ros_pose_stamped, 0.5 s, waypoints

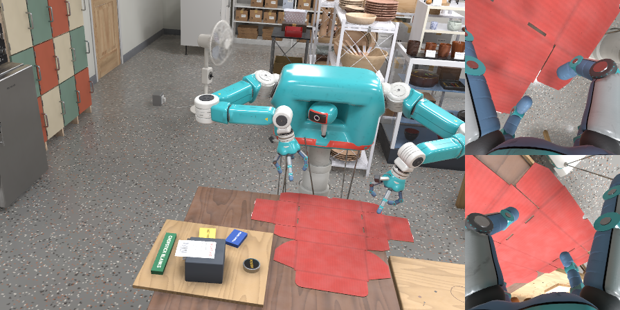R 351 -122 139, 0 26 -97, 0 97 26, 76, tips 0 -45 123, 90 0 114, 0 44 123, -95 0 109. L 391 214 71, -12 -28 -95, -25 -92 30, 45, tips 0 31 112, 95 0 110, 0 -28 111, -94 0 111. Base. Camera 1880 -166 940, -89 -11 -45, -14 99 4
right_pose: {position: {x: 0.3515, y: -0.1215, z: 0.1390}, orientation: {x: -0.001, y: 0.992, z: 0.129, w: 0.001}}
right_gripper: {position: 0.0758}
right_thumb: {thumb_x: 0.0000, thumb_y: -0.0451, thumb_z: 0.1228}
right_index: {index_x: 0.0903, index_y: 0.0000, index_z: 0.1136}
right_middle: {middle_x: 0.0000, middle_y: 0.0441, middle_z: 0.1233}
right_ring: {ring_x: -0.0953, ring_y: 0.0000, ring_z: 0.1094}
left_pose: {position: {x: 0.3914, y: 0.2137, z: 0.0714}, orientation: {x: 0.979, y: -0.132, z: -0.043, w: 0.146}}
left_gripper: {position: 0.0450}
left_thumb: {thumb_x: 0.0000, thumb_y: 0.0306, thumb_z: 0.1124}
left_index: {index_x: 0.0952, index_y: 0.0000, index_z: 0.1096}
left_middle: {middle_x: 0.0000, middle_y: -0.0279, middle_z: 0.1112}
left_ring: {ring_x: -0.0939, ring_y: 0.0000, ring_z: 0.1106}
base: {forward: 0.0000, left: 0.0000, turn_left: 0.000}

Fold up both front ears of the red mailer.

right_pose: {position: {x: 0.3444, y: -0.1261, z: 0.1003}, orientation: {x: 0.008, y: 0.993, z: 0.119, w: 0.000}}
right_gripper: {position: 0.0508}
right_thumb: {thumb_x: 0.0000, thumb_y: -0.0323, thumb_z: 0.1126}
right_index: {index_x: 0.0963, index_y: 0.0000, index_z: 0.1086}
right_middle: {middle_x: 0.0000, middle_y: 0.0303, middle_z: 0.1108}
right_ring: {ring_x: -0.0971, ring_y: 0.0000, ring_z: 0.1085}
left_pose: {position: {x: 0.3370, y: 0.2151, z: 0.0148}, orientation: {x: 0.994, y: -0.023, z: -0.001, w: 0.109}}
left_gripper: {position: 0.0410}
left_thumb: {thumb_x: 0.0000, thumb_y: 0.0268, thumb_z: 0.1112}
left_index: {index_x: 0.0961, index_y: 0.0000, index_z: 0.1086}
left_middle: {middle_x: 0.0000, middle_y: -0.0273, middle_z: 0.1115}
left_ring: {ring_x: -0.0965, ring_y: 0.0000, ring_z: 0.1082}
